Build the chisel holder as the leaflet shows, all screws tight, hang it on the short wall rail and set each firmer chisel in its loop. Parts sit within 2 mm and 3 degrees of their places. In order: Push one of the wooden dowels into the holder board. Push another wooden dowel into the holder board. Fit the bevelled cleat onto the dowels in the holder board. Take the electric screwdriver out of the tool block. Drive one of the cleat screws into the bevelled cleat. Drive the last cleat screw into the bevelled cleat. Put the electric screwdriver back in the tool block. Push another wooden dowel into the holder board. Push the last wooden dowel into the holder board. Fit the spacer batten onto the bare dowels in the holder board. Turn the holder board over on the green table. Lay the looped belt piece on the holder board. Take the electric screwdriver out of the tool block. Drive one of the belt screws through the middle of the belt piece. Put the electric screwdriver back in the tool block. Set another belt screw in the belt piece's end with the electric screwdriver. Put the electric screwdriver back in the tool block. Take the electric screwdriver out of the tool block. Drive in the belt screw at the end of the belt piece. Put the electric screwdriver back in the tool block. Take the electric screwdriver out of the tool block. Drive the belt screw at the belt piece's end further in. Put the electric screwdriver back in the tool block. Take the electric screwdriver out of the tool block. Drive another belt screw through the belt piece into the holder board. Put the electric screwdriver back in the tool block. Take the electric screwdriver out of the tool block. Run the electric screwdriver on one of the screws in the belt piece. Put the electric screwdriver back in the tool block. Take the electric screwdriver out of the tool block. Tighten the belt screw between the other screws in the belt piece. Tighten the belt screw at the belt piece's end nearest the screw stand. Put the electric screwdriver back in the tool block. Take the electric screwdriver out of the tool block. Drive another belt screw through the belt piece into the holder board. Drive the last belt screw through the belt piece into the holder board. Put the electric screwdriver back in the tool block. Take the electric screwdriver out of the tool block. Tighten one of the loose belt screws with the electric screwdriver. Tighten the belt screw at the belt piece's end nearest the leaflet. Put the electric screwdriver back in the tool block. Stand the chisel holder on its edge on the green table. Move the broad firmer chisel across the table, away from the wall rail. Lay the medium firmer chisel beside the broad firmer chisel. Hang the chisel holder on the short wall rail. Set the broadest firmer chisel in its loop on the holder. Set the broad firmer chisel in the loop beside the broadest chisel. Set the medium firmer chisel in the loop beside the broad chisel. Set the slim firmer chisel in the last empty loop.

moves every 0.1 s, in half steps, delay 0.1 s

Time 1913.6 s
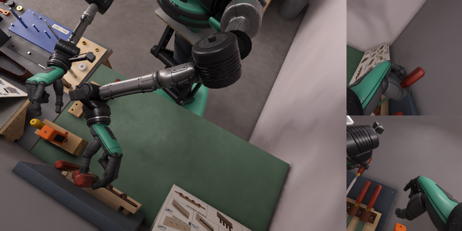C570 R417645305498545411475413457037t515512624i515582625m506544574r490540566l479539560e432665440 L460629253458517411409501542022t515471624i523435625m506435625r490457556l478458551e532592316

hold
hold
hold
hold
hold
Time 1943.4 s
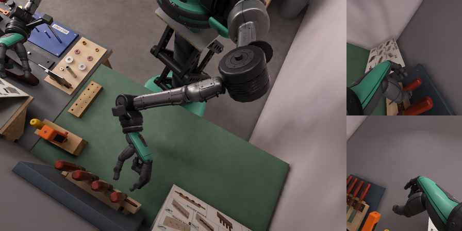C570 R390639332517545413485413452032t535521625i516594625m505542586r490539570l478538561e413632462 L478649255453528416412497548040t515481624i524426626m507426625r490460566l479461559e548595309

Rt517568456i508536479m499601511r492595531l482566536
Rt489555462i507518486m500573484r494593494l480579508
Rt485529479i504507493l489558483
Rt492507496i501500501m500505495r500517486l498522485
Rt499492507i494478517m500480512r501496504l500504496
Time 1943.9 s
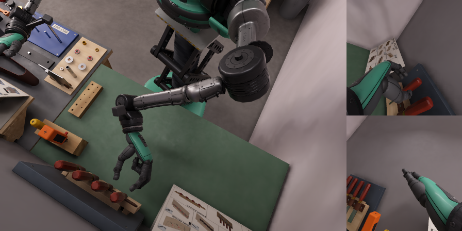C570 R390639332517545412485413452027t561602574i526639601m504648608r482642600l460619589e413632462 L478649255453528416412497548040t515481624i524426626m507426625r490460566l479461559e548595309

Rt494478513i490445527m500433515r503450521l502483511
Rt483466512i493423519m501405483r506409501l510440513
Rt470458501i498434505m502425456r507413461l517423483
Rt470464493i501461496m501467458r505453447l514444460
Rt481478493i500487497l510481463
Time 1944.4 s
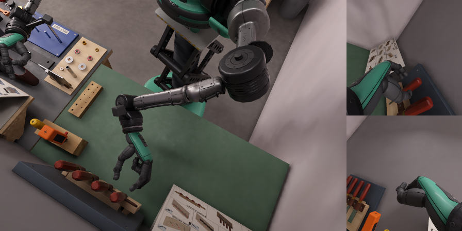C570 R390639332517545413485413452000t536561587i517556627m505546588r489544587l472545587e413632462 L478649255453528416412497548040t515481624i524426626m507426625r490460566l479461559e548595309

Rt491491497i500495498m501498493
Rt498497499i500498500m501500495r500500497l500500495
Rt498498499i500499500l500500498e502512499
Re507526497
Re509534496
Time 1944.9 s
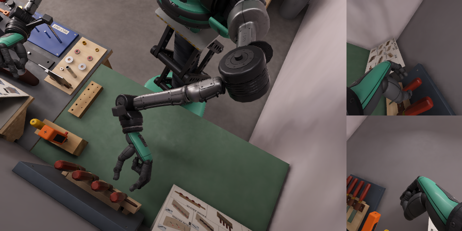C570 R390639332517545413485414452000t522545581i517548625m506544574r490540566l477539560e413633462 L478649255453528416412497548040t515481624i524426626m507426625r490460566l479461559e548595309

Re511536496
Re512536494
Re513536495
Re514536491
Re515538489
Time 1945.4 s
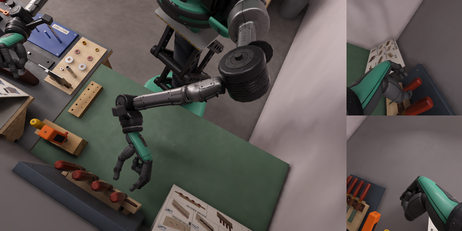C570 R390639332517545413485414452000t521544581i517548625m506544574r490540566l478539560e416642461 L478649255453528416412497548040t515481624i524426626m507426625r490460566l479461559e548595310

Re517538488
Re518538486
R512508491500502500500e518534486
R541534466505508497500e516528485
R564552445509514496500
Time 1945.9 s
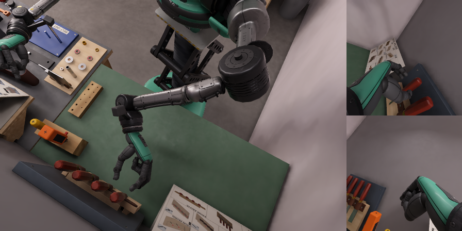C570 R391641330516546413484414452000t521544581i517548625m506544574r490540566l478539560e420652458 L478649255453528416412498548040t515481624i524426626m507426625r490460566l479461559e548595310

R573560435512516494500
R572562437510516494500
R574564437510516494500
R574564439512516494500
R574564439512516494500
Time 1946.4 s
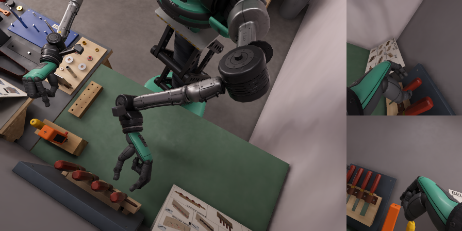C570 R410657313507553415472420447000t521544581i517548625m506544574r490540566l478539560e422654451 L478649255453528416412497548040t515481624i524426626m507426625r490460566l479461559e548595309

R572564439512516494500e512502439
R572562439512516494500e520508431
R570560438512518494500e531512427
R572564439512518494500e544520424
R572564439509516496500e557524423
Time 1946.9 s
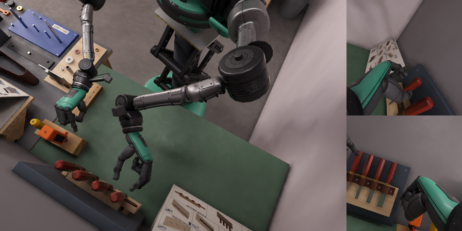C570 R428674297498561421460427445000t521544581i517548625m506544574r490540566l478539560e426656435 L478649255453528416412497548040t515481624i524426626m507426625r490460566l479461559e548595309

R574566439510516494500e564518420
R574562439512516494500e570510418
R574560439512516494500e582508418
R563552451509514496500e579506432
R537528474505508497500e548502462
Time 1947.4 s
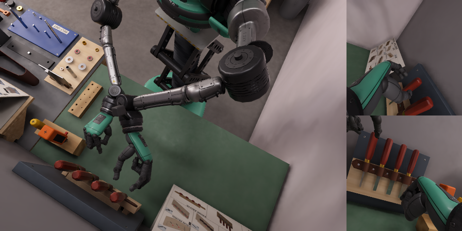C570 R446691281491568427449434445000t521544581i517548625m506544574r490540566l478539560e444660414 L478649255453528416412497548040t515481624i524426626m507426625r490460566l479461559e548595310

R510508494502504499500
hold
hold
R500500500
hold
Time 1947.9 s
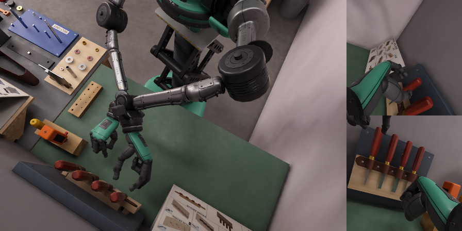C570 R449694280490569429446436445000t521544581i517548625m506544574r490540566l478539560e450660409 L477649255453528416412498548040t515481624i524426626m507426625r490460566l479461559e548595310

hold
hold
hold
hold
R498498500
hold
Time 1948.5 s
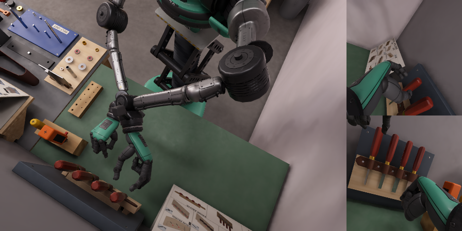C570 R449694279490569429446436445000t521544581i517548625m506544574r490540566l478539560e450660409 L478649255453528416412497548040t515481624i524426626m507426625r490460566l479461559e548595310

R498500501
hold
hold
L504502491503516497500t500501500i500499500m500499500
L506508481506530493500e560506489
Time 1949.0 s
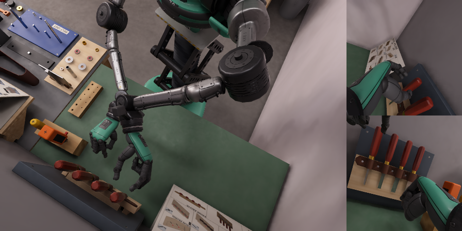C570 R448694280490569429446436445000t521544581i517548625m506544574r490540566l478539560e450660409 L478649255453528416412497548040t515481624i524426626m507426625r490460566l479461559e548595310

L509510478507538489500e581520486
R502498499 L507510477507540489500e589532488
L503508476506538491500e586532493
L500508475504534491500e564526498
L491512477503524495500e529520499
